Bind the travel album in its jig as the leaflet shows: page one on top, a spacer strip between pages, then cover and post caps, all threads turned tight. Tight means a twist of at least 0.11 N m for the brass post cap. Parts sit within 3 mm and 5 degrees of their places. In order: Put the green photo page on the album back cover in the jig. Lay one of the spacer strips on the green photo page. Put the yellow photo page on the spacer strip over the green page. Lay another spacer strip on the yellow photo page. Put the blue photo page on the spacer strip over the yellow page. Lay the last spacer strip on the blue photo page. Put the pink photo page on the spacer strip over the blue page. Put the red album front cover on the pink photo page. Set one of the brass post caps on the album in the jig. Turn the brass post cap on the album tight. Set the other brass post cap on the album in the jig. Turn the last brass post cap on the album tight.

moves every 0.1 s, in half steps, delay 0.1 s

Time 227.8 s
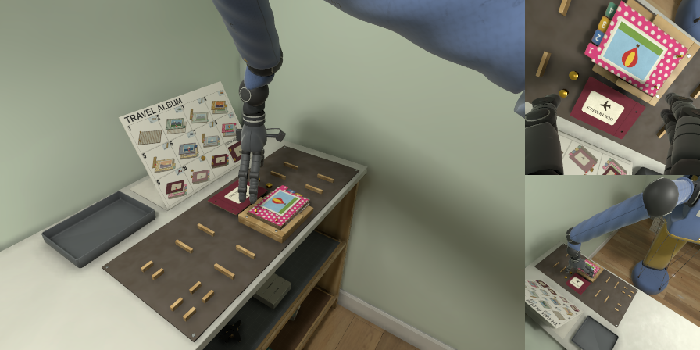C532 R493639466500600498468498405152t500405675i515594676m485593676e487481379

R463534508502550501500t500507503i500495502m500495502e498546518
R484536503502522501500t500499499i500501500m500501499e493548513
R496522499501506503500m500502499e499536515
Ri500502499
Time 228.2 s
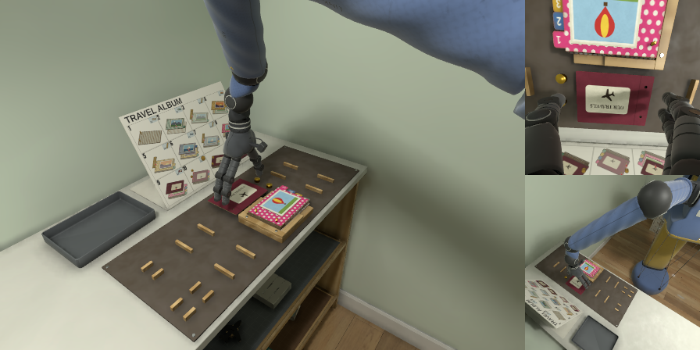C532 R486646468500600499441499419152t500408676i515593677m485592677e486488381

hold
hold
R501498496
hold
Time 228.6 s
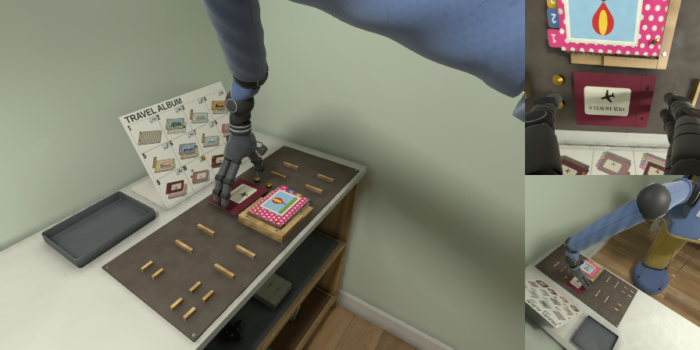C532 R486647468499600499441499419152t500405674i515593676m485593676e486488381

hold
hold
hold
R500516494e492540506
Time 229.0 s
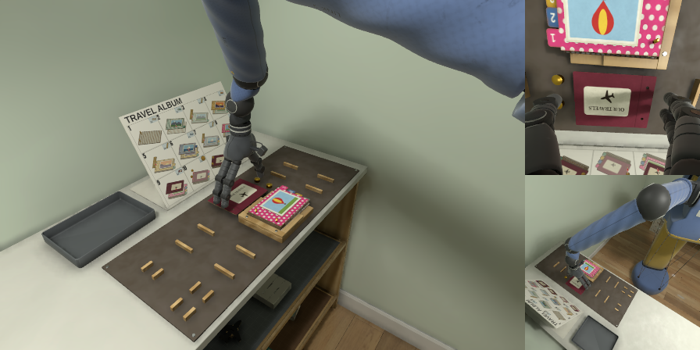C532 R486647468499600499441499419152t500405674i515593676m485593676e486488381

R499534491e482564502
R500538494e486562504
R501526496e499538510
R501512498e504524512
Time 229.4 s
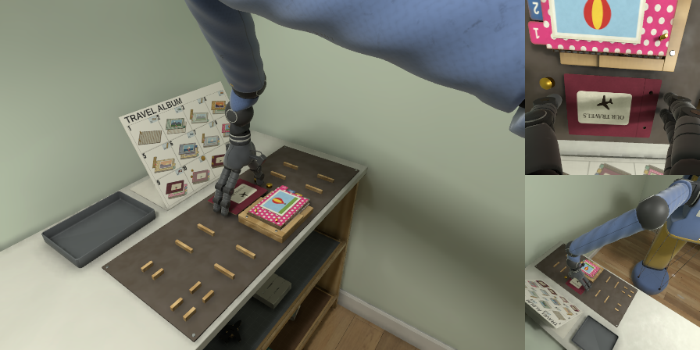C532 R486655467499600499441499419152t500405674i515593676m485593676e482497380

hold
hold
hold
hold
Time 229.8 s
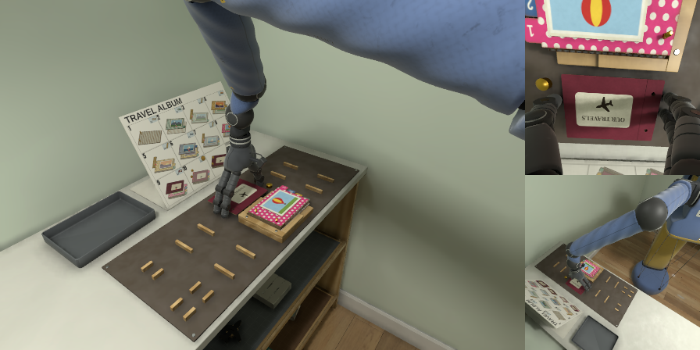C532 R486655467499600499441499419152t500405674i515593676m485593676e482497380

hold
R503494499
hold
hold
hold
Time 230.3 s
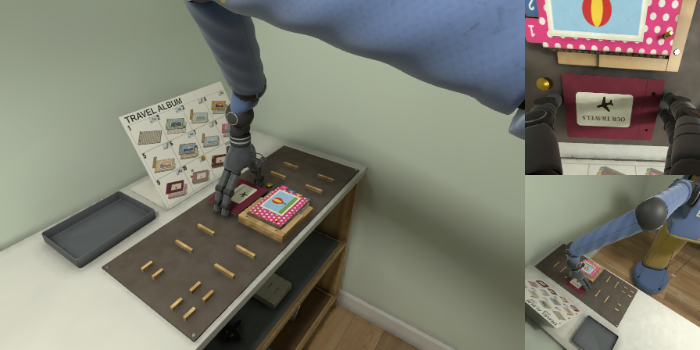C532 R486655467499600499441499419152t500405674i515593676m485593676e482497380

Rt500510502i500494502m500493502
Ri500490502m500490502
Rt500508502
Rt500501501i500499501m500498501
Rt500508503i500497502m500496502
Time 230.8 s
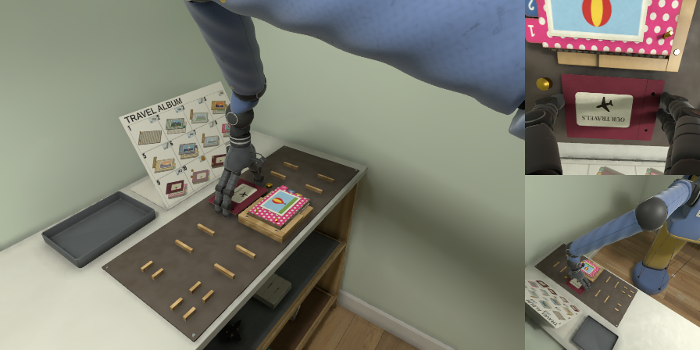C532 R486655467499600499441499419152t500411676i515587677m485587677e482497380

Rt500514504i500492503m500491503
Rt500517505i500488504m500488504
Ri500488504m500487504
R501484498i500487504
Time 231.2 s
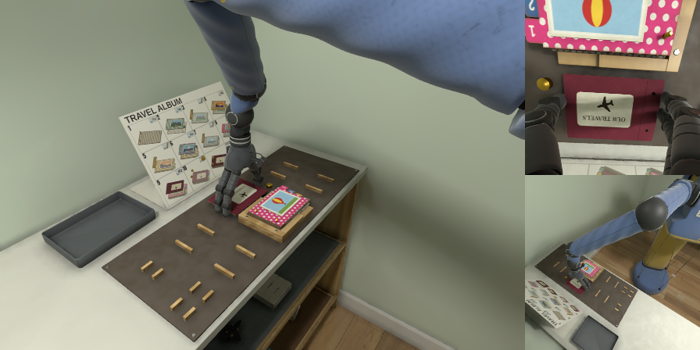C532 R486655467499600499441499419151t500413677i515587678m485587678e482497380

R501460496
R509436493
R520416486
R542428470
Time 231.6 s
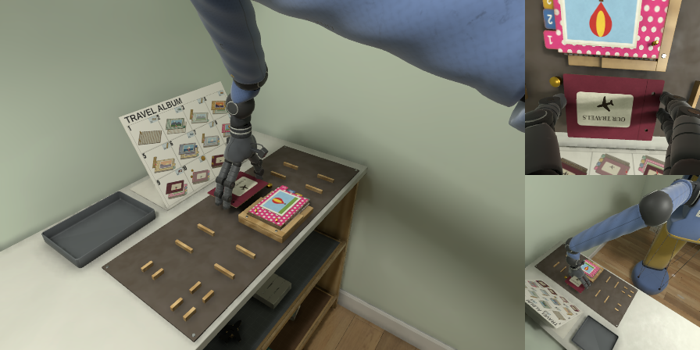C532 R488643466499600499441499419151t500413677i515587678m485587678e482487377

R569460455
R587486446
R593498442
R587504446
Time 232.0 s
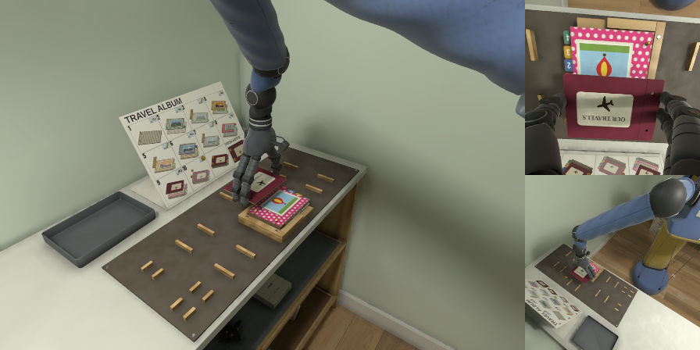C532 R505638455498600500441499419151t500413677i515587678m485587678e481481372

R577512451
R555520464
R528526480
R509522493e503522516
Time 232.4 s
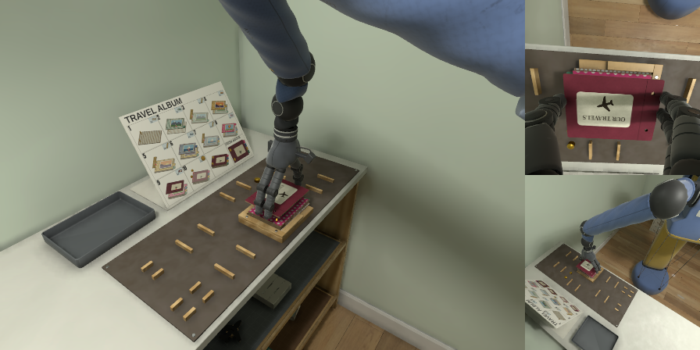C532 R517642447498600499441499419151t500413677i515587678m485587678e480483372

R501510496499500497500
hold
R501494496
hold
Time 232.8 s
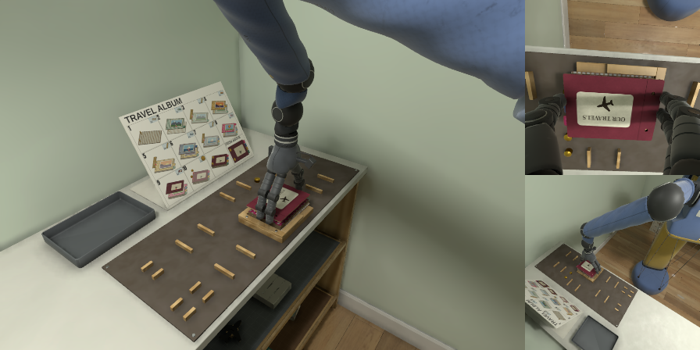C532 R517644447500600499441499419151t500413677i515587678m485587678e481484373

hold
R502496501
R504498501
R504504499
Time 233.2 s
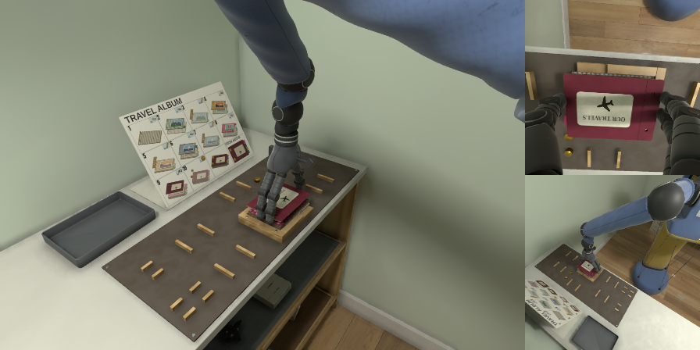C532 R517644447500600499441499419151t500413677i515587678m485587678e481484373

R503510499
R501510498
R501508496
R503504497
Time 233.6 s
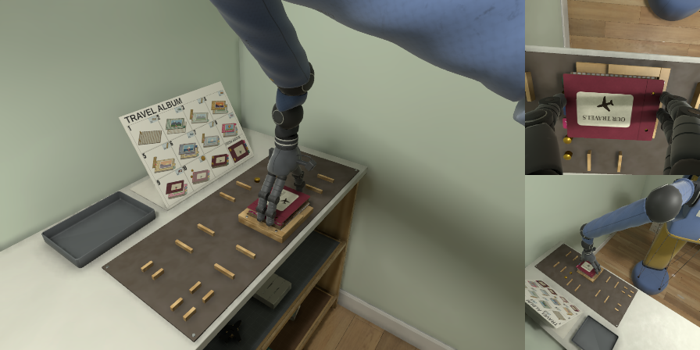C532 R517647447500600499441499419151t500413677i515587678m485587678e481486374

R503500497
R501498498
hold
R501498496
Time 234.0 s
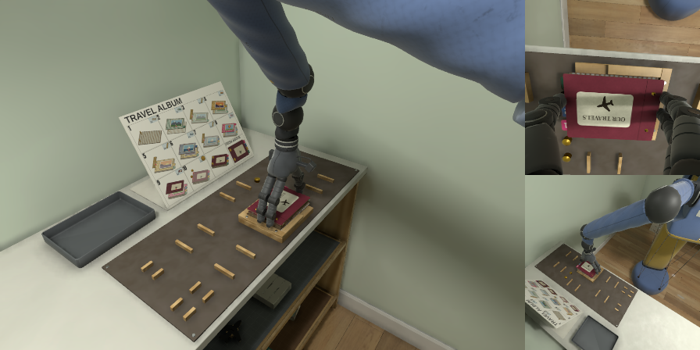C532 R517647448500600499441499419151t500413677i515587678m485587678e481487374

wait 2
R503496497
R503496499
R502498501i500488503m500486504
hold
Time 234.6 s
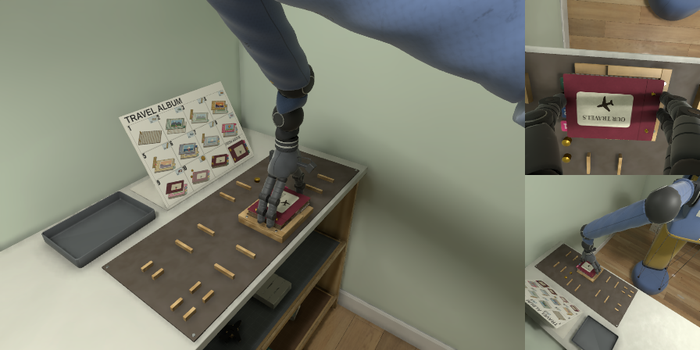C532 R517648447500600499441499419151t500413677i515587678m485587678e481487374

R501498496
hold
hold
hold
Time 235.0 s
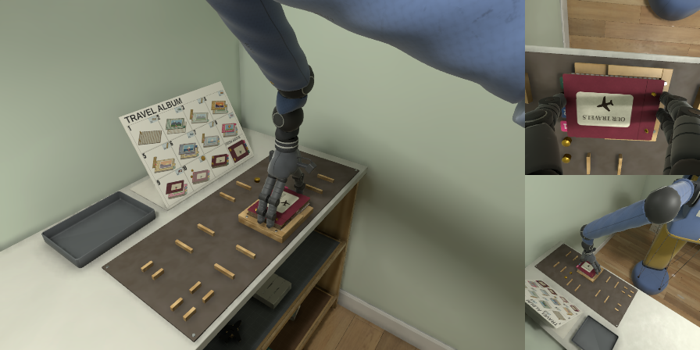C532 R517648447500600499441499419151t500413677i515586678m485586678e480487374

Rt500508502i500494502m500493502
Rt500501500i500500501m500500501
Rt500499500i500502500m500502500
Rt500497500i500502500m500502500
Rt500496500i500503499m500503499
Rt500494498i500505498m500505498
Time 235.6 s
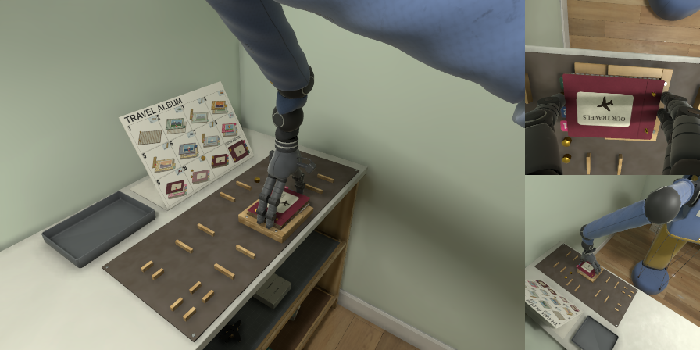C532 R517648447500600499441499419152t500410676i515589678m485589678e480487374

hold
hold
hold
hold
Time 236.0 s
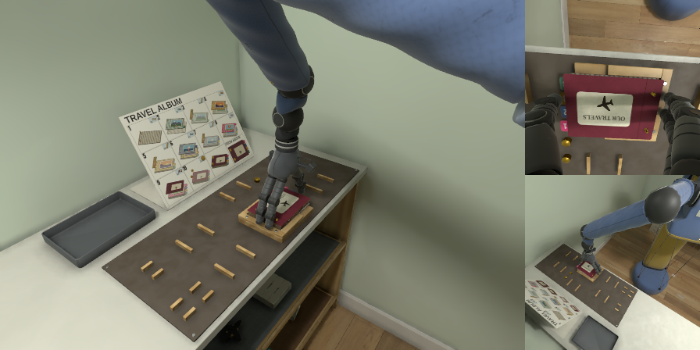C532 R517648447500600499441499419152t500405675i515594676m485593676e481487374

R501494498
R501486498
R501478498
R501468496
R501470496
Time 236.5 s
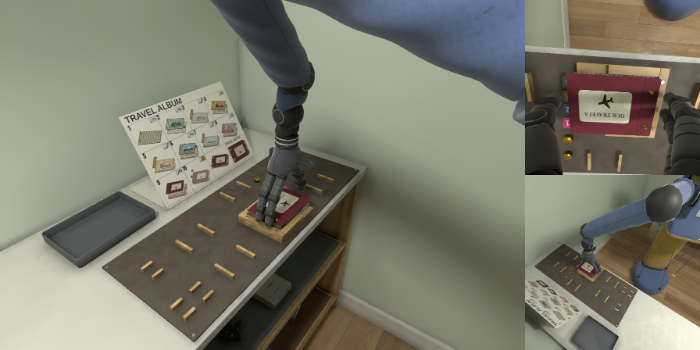C532 R517644447500600499441499419152t500405674i515594676m485593676e481484373

hold
hold
hold
hold
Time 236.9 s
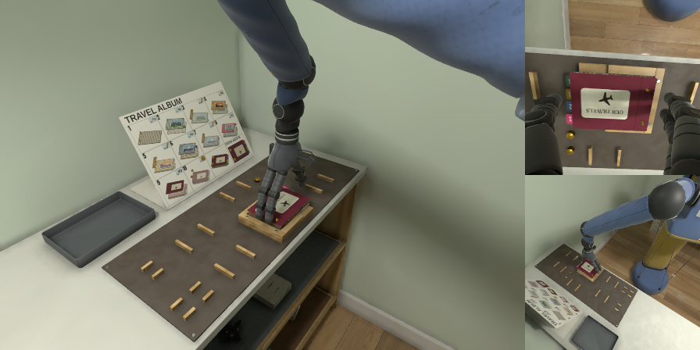C532 R517643447500600499441499419152t500405674i515594676m485594676e481483373

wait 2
Rt500501501i500499501m500499501
Rt500503502i500497502m500498502
Rm500497502
R503496499
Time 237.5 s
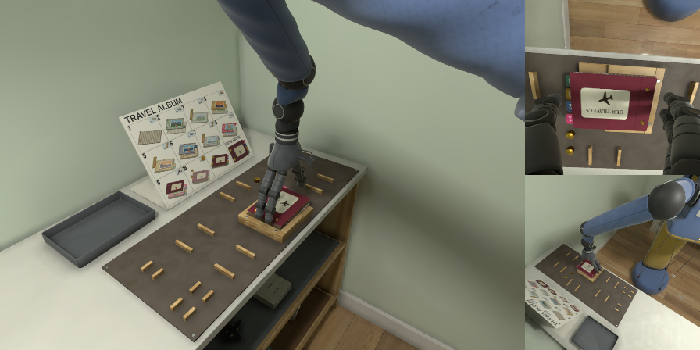C532 R517643447500600499441499419152t500406676i515592677m485593677e481483373

hold
hold
hold
R501490498t500505500i500495500m500495500
R501484498500498500500t500512500i500488500m500487500
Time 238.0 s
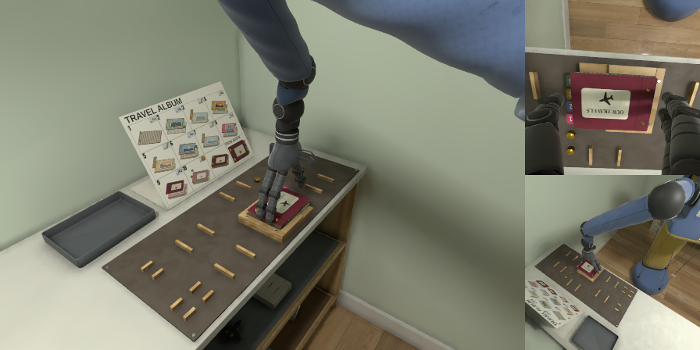C532 R517642447500600499441499419152t500408677i515591678m485591678e481483373

R499480504500490500500t500512500i500489500
R497482508500480500500t500510499i500490499m500490499
R497488514500472500500t500507500i500489500m500489500
R498494518500468500500t500506500i500489500m500489500
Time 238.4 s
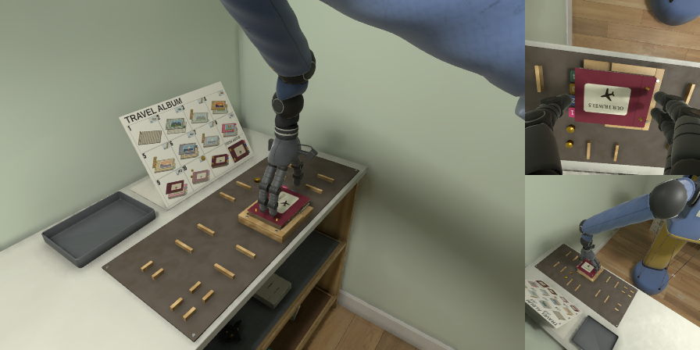C532 R517639449500600499450499414130t500423677i515575678m485575678e480483372

R497498520500464500500t500506500i500488500m500488500
R495498520502462501500t500507500i500489500m500489500
R493496519502462501500t500507500i500489500m500488500
R495496520502462501500t500508500i500488500m500488500
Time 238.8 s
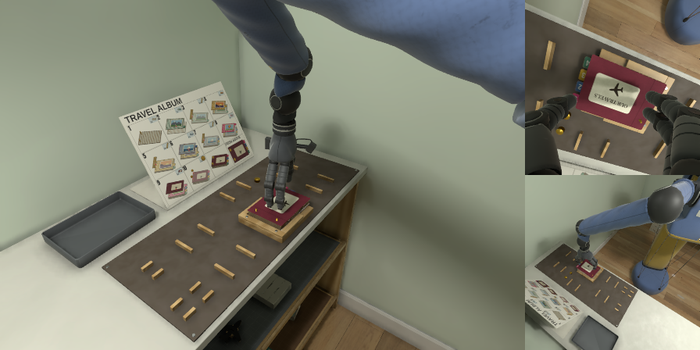C532 R515639454500600499476499403107t500431677i515561678m485561678e479488373

R495496520502462501500t500509500i500488500m500488500e505524517
R495496520502462501500t500509500i500488496m500488495e505524517
R497496520502462501500t500509500i500488490m500488489
R497498520500462500500t500509500i500487483m500487483
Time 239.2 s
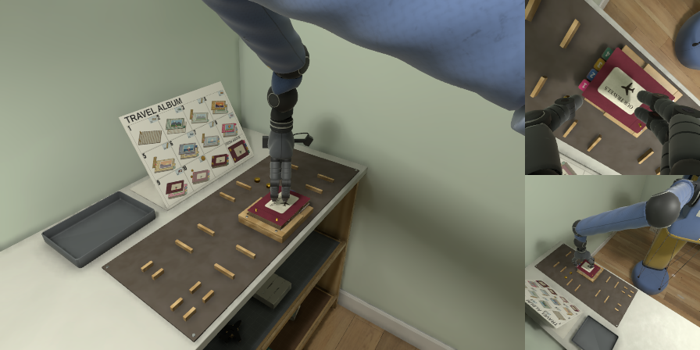C532 R514639459500600499505499400081t500442677i515545676m485544675e479492374

R495496520500462500500t500509499i500489486m500489487
R495496520502462501500t500511492i500490492m500490493
R495496520502462501500t500512487i500490498m500490498
R495496520502464501500t500512484i500495500m500495500
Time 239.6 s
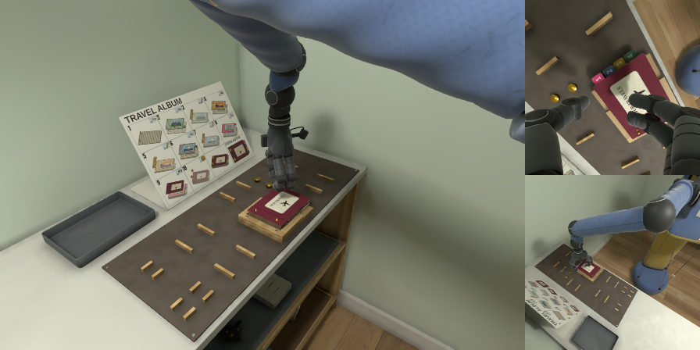C532 R513639464501600500534500406052t500455672i515530660m485530660e478497375

R495498520501464503500t500511489i500495500m500495500
R497498520499462502500t500509495m500498500
R497496520500462500500t500507499
R495496520502462501500t500505500
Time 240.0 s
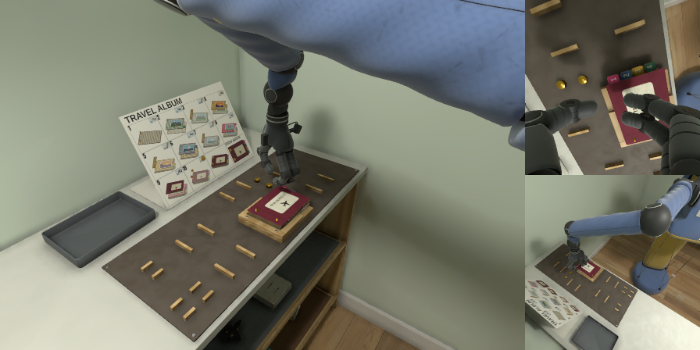C532 R512639469500600499560500420033t500469658i515524660m485524660e478502377

R493496519502462501500t500504500
R495496520500462500500t500504499i500499499m500499499
R497496520500462500500t500502500i500499500m500499500
R497496520499462502500m500499500
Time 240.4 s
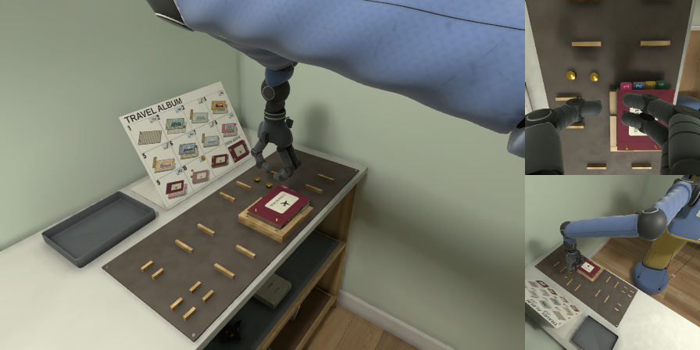C532 R510639474501600500581499441027t500475658i515523660m485524660e479507379

R495496520501462503500t500499500i500501500m500501500
R495496520502462501500t500500501i500501500m500500501e512524519
R495496520502462501500e515522522
R495498520500462500500t500501500
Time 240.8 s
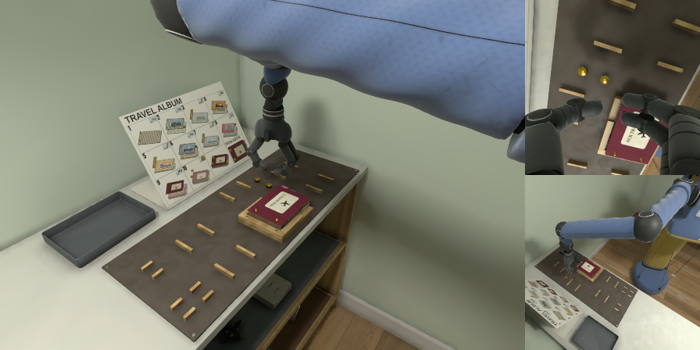C532 R509639479500600500594500467027t500474659i515524660m485524660e481511381

R495500520500464500500m500500499
R495504520502464501500m500500499
R498510518502466501500
R497516514499470502500e525518530
